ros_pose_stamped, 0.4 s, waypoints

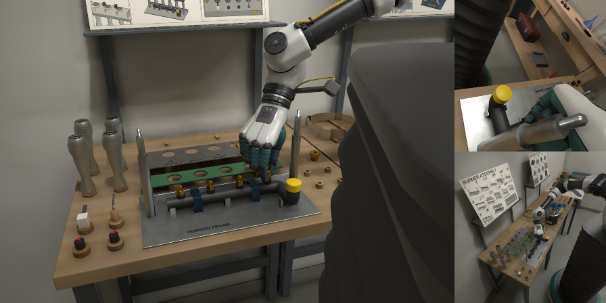R 230 -416 58, 0 0 -100, 35 94 0, 6, tips 14 31 124, 16 60 125, 6 44 73, -9 40 65, -21 39 58. Base. Camera 179 170 393, 20 -88 -44, -98 -22 -2
pose: {position: {x: 0.2299, y: -0.4155, z: 0.0576}, orientation: {x: -0.179, y: -0.984, z: -0.001, w: 0.001}}
gripper: {position: 0.0061}
thumb: {thumb_x: 0.0135, thumb_y: 0.0308, thumb_z: 0.1240}
index: {index_x: 0.0160, index_y: 0.0601, index_z: 0.1252}
middle: {middle_x: 0.0063, middle_y: 0.0438, middle_z: 0.0734}
ring: {ring_x: -0.0095, ring_y: 0.0400, ring_z: 0.0649}
little: {little_x: -0.0214, little_y: 0.0392, little_z: 0.0583}
base: {forward: 0.0000, left: 0.0000, turn_left: 0.000}

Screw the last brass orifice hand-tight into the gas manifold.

pose: {position: {x: 0.2289, y: -0.4149, z: 0.0579}, orientation: {x: 0.192, y: -0.981, z: -0.003, w: -0.001}}
gripper: {position: 0.0075}
thumb: {thumb_x: 0.0139, thumb_y: 0.0311, thumb_z: 0.1239}
index: {index_x: 0.0150, index_y: 0.0624, index_z: 0.1251}
middle: {middle_x: 0.0063, middle_y: 0.0438, middle_z: 0.0736}
ring: {ring_x: -0.0095, ring_y: 0.0400, ring_z: 0.0660}
little: {little_x: -0.0214, little_y: 0.0392, little_z: 0.0594}
base: {forward: -0.0001, left: 0.0000, turn_left: 0.000}
